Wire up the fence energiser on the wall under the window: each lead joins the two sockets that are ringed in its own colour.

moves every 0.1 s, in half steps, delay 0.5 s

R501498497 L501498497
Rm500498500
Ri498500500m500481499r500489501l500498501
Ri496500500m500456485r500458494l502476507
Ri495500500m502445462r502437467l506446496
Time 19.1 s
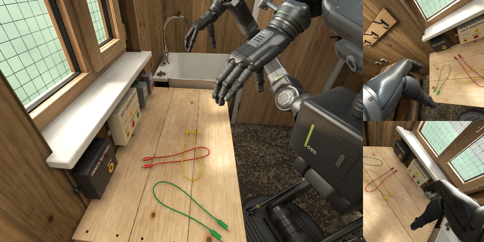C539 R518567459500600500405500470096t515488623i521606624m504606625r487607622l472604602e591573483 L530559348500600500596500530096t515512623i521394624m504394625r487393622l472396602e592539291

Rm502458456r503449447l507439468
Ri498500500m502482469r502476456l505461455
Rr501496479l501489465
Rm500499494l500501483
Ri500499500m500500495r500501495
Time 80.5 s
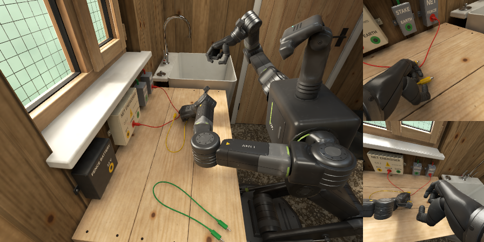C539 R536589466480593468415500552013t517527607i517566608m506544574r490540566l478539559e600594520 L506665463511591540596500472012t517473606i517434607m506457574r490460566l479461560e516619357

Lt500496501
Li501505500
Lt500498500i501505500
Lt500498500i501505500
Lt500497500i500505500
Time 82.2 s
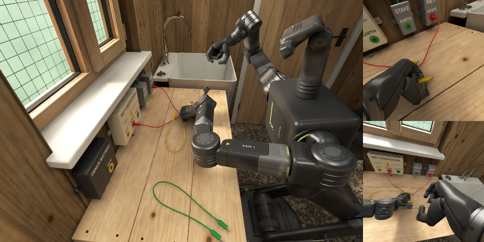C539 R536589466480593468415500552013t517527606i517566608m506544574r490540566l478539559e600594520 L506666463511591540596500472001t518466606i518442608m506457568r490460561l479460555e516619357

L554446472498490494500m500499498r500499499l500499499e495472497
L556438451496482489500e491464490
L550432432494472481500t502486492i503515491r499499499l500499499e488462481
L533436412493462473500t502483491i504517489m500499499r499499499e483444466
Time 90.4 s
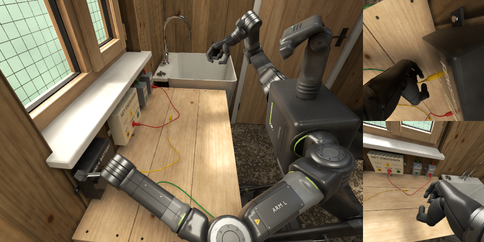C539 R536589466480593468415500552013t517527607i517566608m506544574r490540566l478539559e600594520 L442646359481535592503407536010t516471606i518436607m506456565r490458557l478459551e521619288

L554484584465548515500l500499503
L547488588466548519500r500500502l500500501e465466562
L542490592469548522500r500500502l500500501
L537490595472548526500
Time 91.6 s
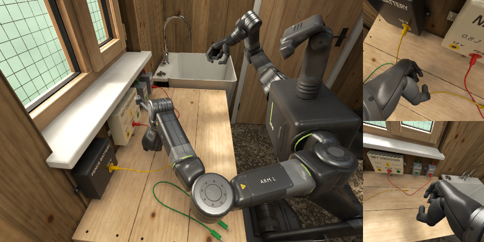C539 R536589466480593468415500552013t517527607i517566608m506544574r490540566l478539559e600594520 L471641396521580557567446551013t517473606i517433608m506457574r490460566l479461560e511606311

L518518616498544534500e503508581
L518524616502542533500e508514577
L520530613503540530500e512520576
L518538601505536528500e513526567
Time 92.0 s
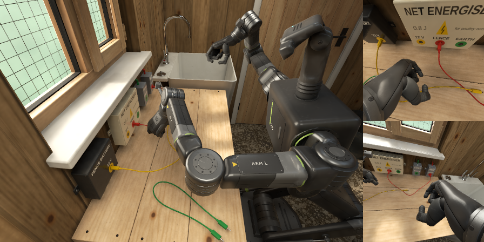C539 R536589466480593468415500552013t517527606i517566608m506544574r490540566l478539559e600594520 L474643417518588544590467530013t517473606i517433608m506457574r490460566l479461560e509604327

L515544586505530523500e513532561
L511550561505520515500e512534543
L508548539505512509500e510532530
L504532518
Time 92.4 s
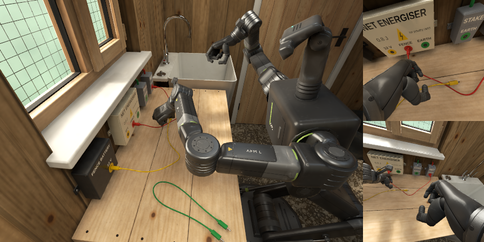C539 R536589466480593468415500552013t517527607i517566608m506544574r490540566l478539559e600594520 L477648439511591539599487503013t517473606i517433608m506457574r490460566l479461560e510606342

L502512506503502501500
hold
hold
L505508509501498502500
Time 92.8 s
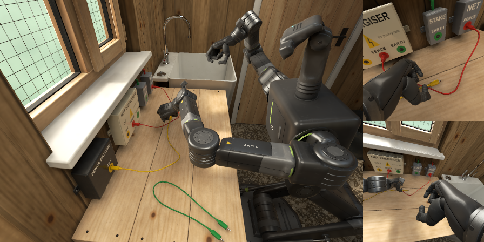C539 R536589466480593468415500552013t517527606i517566608m506544574r490540566l478539559e599594520 L479657453506592540599499487013t517473606i517433608m506457574r490460566l479461560e513611351

L507518521501496502500
L509526522
L505524515
L502520508
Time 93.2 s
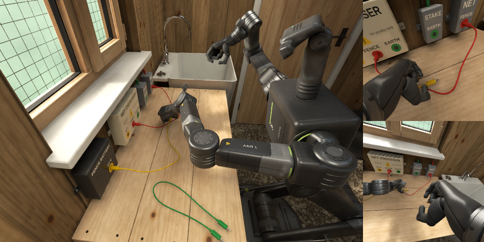C539 R536589466480593468415500552013t517527606i517566608m506544574r490540566l478539559e600594520 L479659454506591540599500486013t517473606i517433608m506457574r490460566l479461560e513612352

L502514506
L501510504
L503506501
Lt501500500
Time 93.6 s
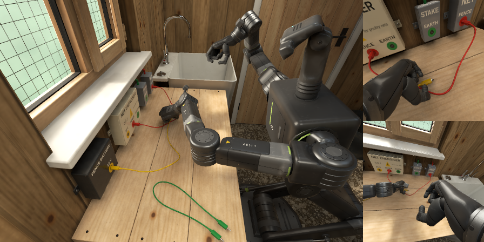C539 R536589466480593468415500552013t517527607i517566608m506544574r490540566l478539559e600594520 L480663458505591541599500488013t517473606i517433608m506457574r490460566l479461560e515615356

Lt501500501
Lm500500501
hold
hold
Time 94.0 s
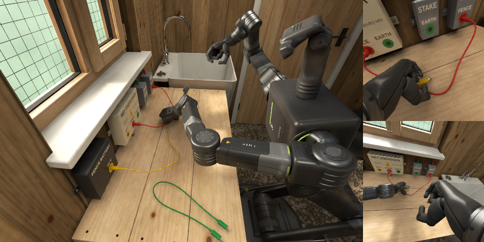C539 R536589466480593468415500552013t517527607i517566608m506544574r490540566l478539559e600594520 L480665459505591541599500488013t517473606i517433608m506457574r490460566l479461560e515616357

hold
Lt501499501i500501500
Lt501495501i501505500
hold
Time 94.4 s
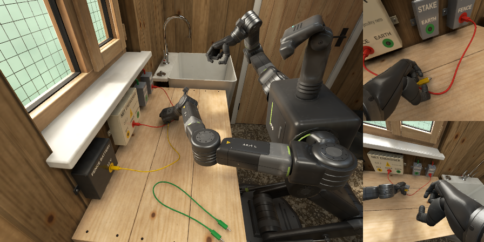C539 R536589466480593468415500552013t517527607i517566608m506544574r490540566l478539559e600594520 L480666458505591541599500488013t517473606i517433608m506457574r490460566l479461560e515617357

Lt500496500i501505500
Li500505500
Li500505500
Lt499497500i500505500
Lt500501500i501505500
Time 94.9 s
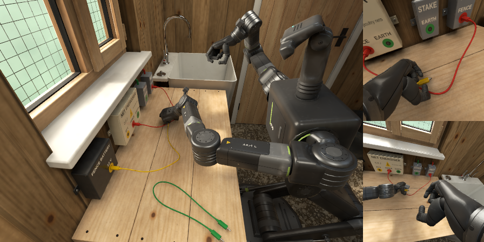C539 R536589466480593468415500552013t517527607i517566608m506544574r490540566l478539559e600594520 L480666459505591541599500488010t518471606i518436608m506457574r490460566l479461560e516617357

Lt500493497i501507496m500500499r500500499l500500499
Lt502482491i504516489m500500497r500500497l501499498
Lt503473484i505522482l501500497
Lt503473483i505523482m500500497r500500497l501499497
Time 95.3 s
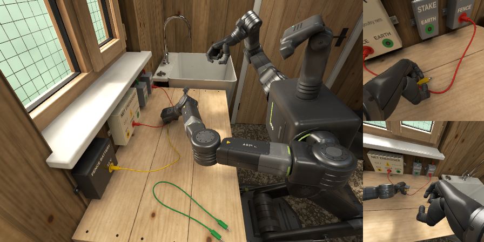C539 R536589466480593468415500552013t517527607i517566608m506544574r490540566l478539559e600594520 L480666459505591541599500488005t518469606i518441608m506457574r490460566l479461560e516617357

Lt503473483i506524482m500500497r500500497
L499500498m500500497r500500497l500500498
Lm500500497r500500497l500500498
Lt503474482i506525481m500500497l500500498
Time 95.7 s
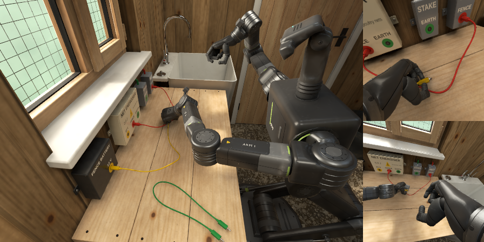C539 R536589466480593468415500552013t517527607i517566608m506544574r490540566l478539559e600594520 L480666459505591541599500488002t518467606i519444607m507457572r490460564l479461558e516617357

L499496496m500500497r500499497l500499498
L498478494499498498500
L498458486499494496500t503474482m500500497r500499498l500499498
L495436472499486490500t503476484i506524483r500499498l500499498e493460490
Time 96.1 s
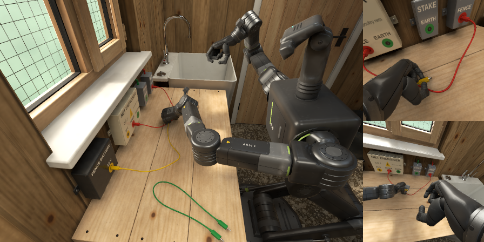C539 R536589466480593468415500552013t517527607i517566608m506544574r490540566l478539559e600594520 L480666459505591541599500488001t518466606i518443608m507457569r490460561l479460555e516617357

L493428458499478484500t503479487i505521486m500500497r500499498e490456482
L487426441501468477500t502484491i504517490m500499497r500499498l500499498e488456476
L484434430501460470500t501487493i503514492m500499498e488462475
L483444426502456466500t501485491i503516490m500498499r499498499e490454470
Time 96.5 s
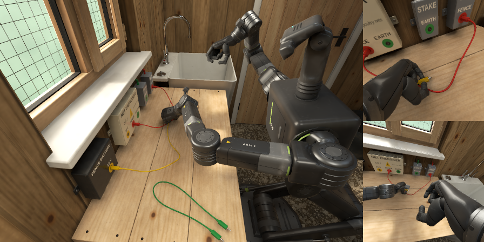C539 R536589466480593468415500552013t517527607i517566608m506544574r490540566l478539559e600594520 L480664458505591540599499488001t518465606i518443608m507457566r490459558l478459553e515615357

L484452425503454463500t502482489i504518488m500499501e492462467
L485460427507454464500t503479487i505521486l500500501e492482467
L486468431510454465500t504477484i505523483r500500501
L485476433514452466500t504474482i506524481
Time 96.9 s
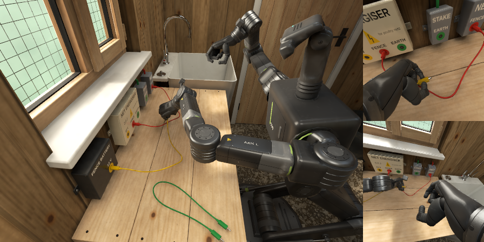C539 R536589466480593468415500552013t517527606i517566608m506544574r490540566l478539559e600594520 L478652450509591541599488504001t518466606i518443608m507456562r490458556l478458550e513607352

L484480438515452468500t504473481i506525480
L482484443519452469500t503477485i505522484m500500499r500499499l501500499
L479486446521454468500t502481489i504519488m500499498r500499498l500499499
L477492448524454471500t502485492i503515491
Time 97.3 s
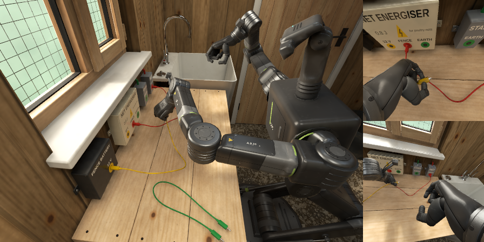C539 R536589466480593468415500552013t517527607i517566608m506544574r490540566l478539559e600594520 L475643437516586548588465532002t517466606i518443608m507455562r490457555l478458550e511603345

L472494452525454473500t502486493i503514492m499500500
L468498453528452476500m500501501r500500501l501501500e498522454
L463500455529452478500
L459506456532452481500
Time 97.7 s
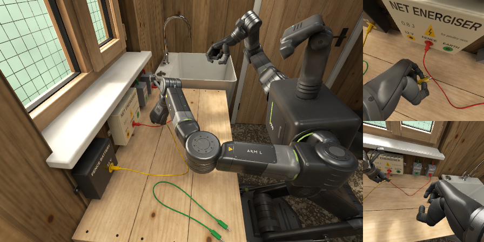C539 R536589466480593468415500552013t517527607i517566608m506544574r490540566l478539559e600594520 L471639426516576563565444552002t518466606i519443608m507455562r490457555l478458550e510605337

L453512458533454485500
L449518460534456487500
L444524461532458490500
L445530467527464493500
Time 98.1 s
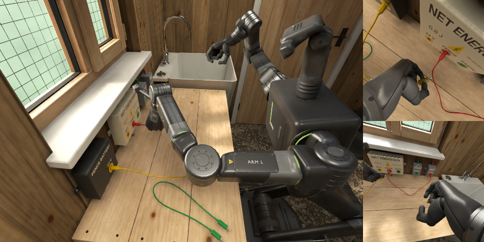C539 R536589466480593468415500552013t517527607i517566608m506544574r490540566l478539559e600594520 L465638418507562578537426556002t518466607i518443608m506455561r490456555l478458550e509610328

L450534476520472498500
L464534484512484498500
L476528491506492500500
L489514497
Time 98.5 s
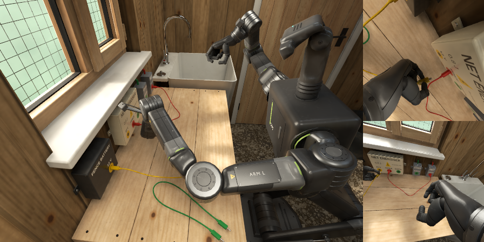C539 R536589466480593468415500552013t517527606i517566608m506544574r490540566l478539559e600594520 L455640411487545588513412546002t518466607i518443608m507455562r490456555l478458550e511618320

L497504499
hold
hold
L495496497499500498500
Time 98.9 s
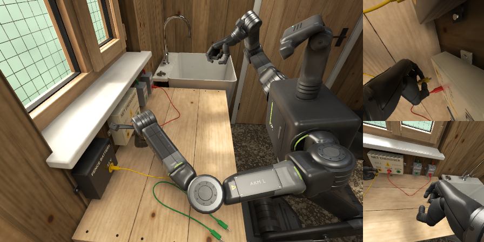C539 R536589466480593468415500552013t517527607i517566608m506544574r490540566l478539559e600594520 L445646407474535590503407537002t518466607i518443608m507455562r490456555l478458550e512623319

L487496498
L485494500501500497500
L487496500
L490496501
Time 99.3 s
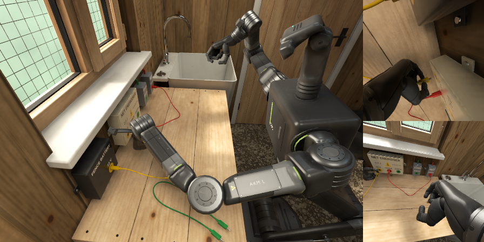C539 R536589466480593468415500552013t517527607i517566608m506544574r490540566l478539559e600594520 L444648408473534590504407536002t518466607i518443608m507455562r490456555l478458550e512624319

L491496499
L493498498
Lt502484491i503515491m500500501l500500501
L496498499t503481489i504517489
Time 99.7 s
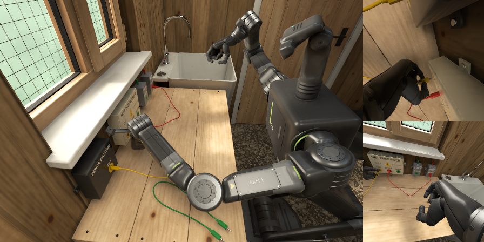C539 R536589466480593468415500552013t517527607i517566608m506544574r490540566l478539559e600594520 L442648408473534590502407536002t518466607i518443608m507455562r490456555l478458550e512622321

Lt504479487i504520487
L497496499t505477485i505522485
Lt505474482i505524482
Lt506472480i506525480
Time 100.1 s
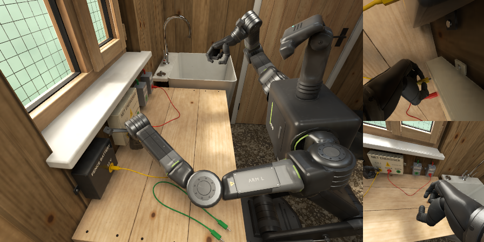C539 R537589466480593468415500552013t517527607i517566608m506544574r490540566l478539559e600594520 L441648408474534590502407536002t517466607i518443608m507455562r490456555l478458550e511622322

hold
hold
L495496497
L491496499
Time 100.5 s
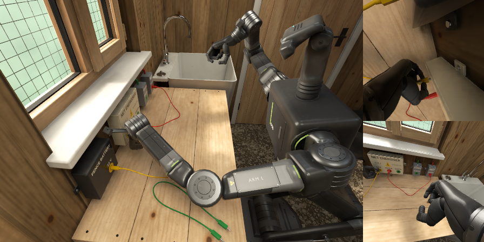C539 R536589466480593468415500552013t517527607i517566608m506544574r490540566l478539559e600594520 L441648408474534590502407536002t516466607i519443608m507455563r490456556l478458551e511622323

L487494500
L484492501
L481492500
L479492500
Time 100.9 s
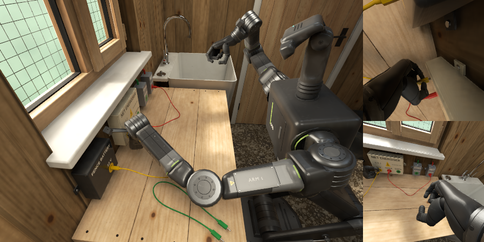C539 R536589466480593468415500552013t517527607i517566608m506544574r490540566l478539559e600594520 L440647408474534590502407536002t516466607i518443608m507455563r490456556l478458551e511622323

L477492501t506474481
L477492501
hold
hold
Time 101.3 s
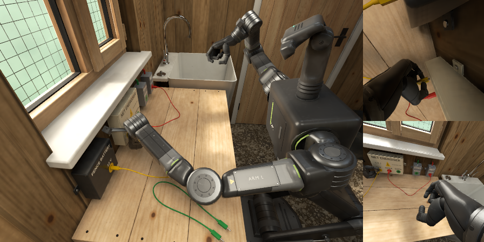C539 R537589466480593468415500552013t517527607i517566608m506544574r490540566l478539559e600594520 L440647408474534590502407536001t516465606i518442608m507455563r490456556l478458551e511621325

hold
L495496497t505480488i505522486
L505498496t502493496i502509496e500498485
L510498497t500501500i500500501
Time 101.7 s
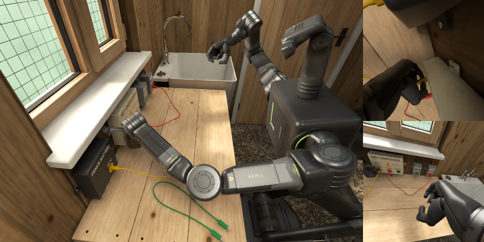C539 R537589466480593468415499552013t517527606i517566608m506544574r490540566l478539559e600594520 L438647409474535590501407536001t515464606i518442608m507455563r490456556l478458551e511620326

L515496495i500499500
L527496491t499501499i499498499
L542494487t499502499i500498499
L548490472t499506500i499494499m500501502r500501501l500501501
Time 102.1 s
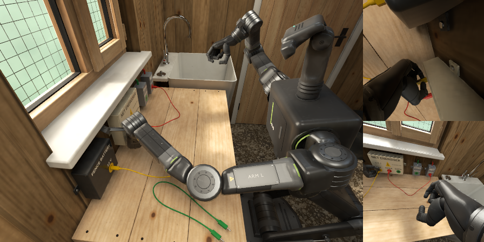C539 R537589466480593468415500552013t517527607i517566608m506544574r490540566l478539559e600594520 L438647409473534590502407536001t516465606i518442609m507455563r490456556l478458551e511621325

L546484460t500507500i499493499m500501505r500502505
L544476448496504499500t501504500i499495499m500500506r500501504l501502505
L547470443489510499500m500500506r500502506l501501503
L552460433480520502500t502500501m500500506r500500504l501501506
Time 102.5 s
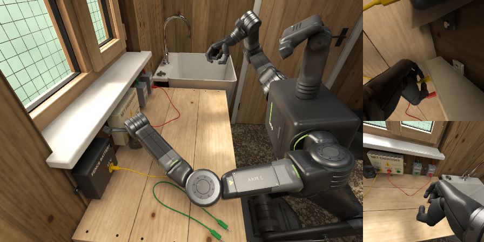C539 R536589466480593468415500552013t517527607i517566608m506544574r490540566l478539559e600594520 L442647408473534590502407536005t516467606i518439609m507455563r490456556l478458551e511622320

L555452423474526504500m500501505
L557446415471530507500r500500502l501501504e510450440
L557444410467532508500l500500502
L559444410466534511500i500501500r500501501l500500501
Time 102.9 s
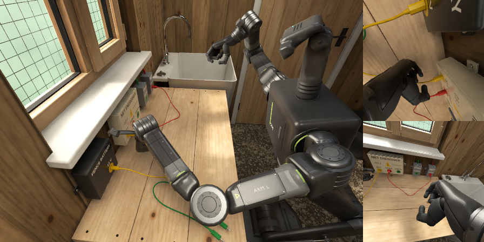C539 R536589466480593468415500552013t517527607i517566608m506544574r490540566l478539559e600594520 L451643399475537590503408539014t516473606i517433608m507456569r490458561l478460554e513622309

L558446412466536511500r500501501
L556446413467536515500r500501501
L556446413466538517500r500501501
L557446415467538521500r500500501
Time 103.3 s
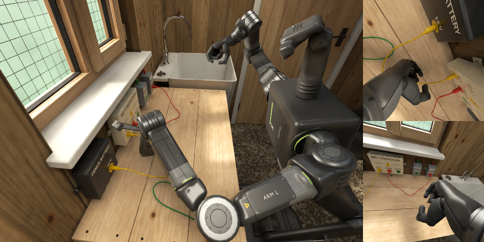C539 R536589466480593468415500552013t517527607i517566608m506544574r490540566l478539559e600594520 L462635384489552585515417553013t517473607i517433607m507457574r490459564l479461559e516614297

L555446415469536521500e540450441
L553446416471536522500e550446434
L555446415472536526500e556452434
L555450417475536527500
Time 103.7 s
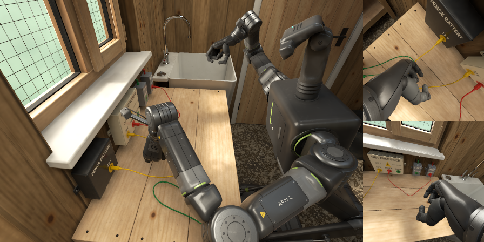C539 R536589466480593468415500552013t517527607i517566608m506544574r490540566l478539559e600594520 L473626367501569572536432564013t517473607i517434607m507457574r490460565l478461559e520607287

L555450417476536529500
L555450417478538530500
L556452419480538529500
L554454420483536531500
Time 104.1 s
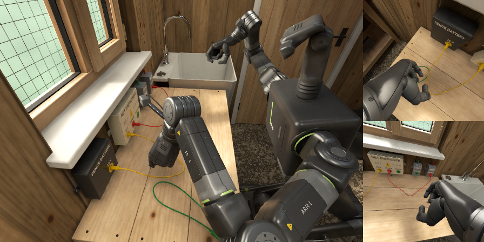C539 R536589466480593468415500552013t517527607i517566608m506544574r490540566l478539559e600594520 L483617350505582557560452564013t517473607i517434607m507457574r490460566l478461559e529598275

L553454422484534530500
L548458428486532530500
L541462437490528526500
L526476458493518519500
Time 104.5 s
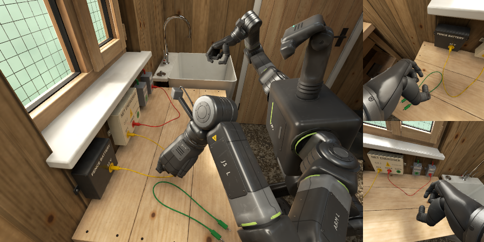C539 R536589466480593468415500552013t517527607i517566608m506544574r490540566l478539559e600594520 L493608334500590544581475552013t517473607i517434607m507457574r490460566l478461559e542596263

hold
hold
L499500503
hold
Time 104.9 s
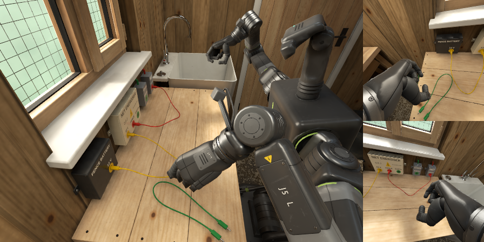C539 R537589466480593468415500552013t517527607i517566608m506544574r490540566l478539559e600594520 L501601322491593537593494537013t517473607i517434607m507457574r490460566l478461559e556597254

hold
hold
L501500502
hold
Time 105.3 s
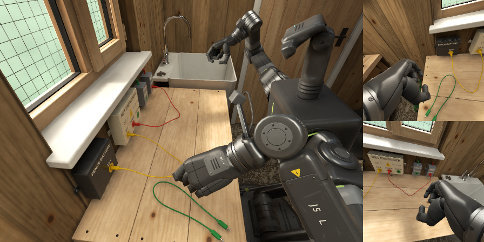C539 R537589466480593468415500552013t517527607i517566608m506544574r490540566l478539559e600594520 L503599318487593536595501532013t517473607i517434607m507457574r490460566l478461559e564598251

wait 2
B499499501
B496494510
B489485527
L503496503500502500500 B481475546
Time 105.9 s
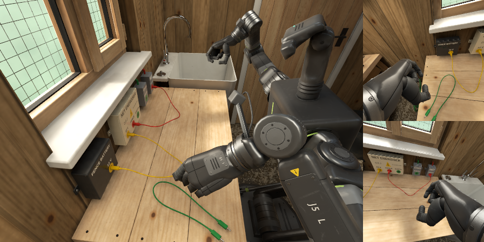C539 R537589466480593468415500552013t517527607i517566608m506544574r490540566l478539559e600594520 L503599318488593536595500532013t517473607i517434607m507457574r490460566l478461559e564598251

B476468559
B475466563
B477468558
B481475546
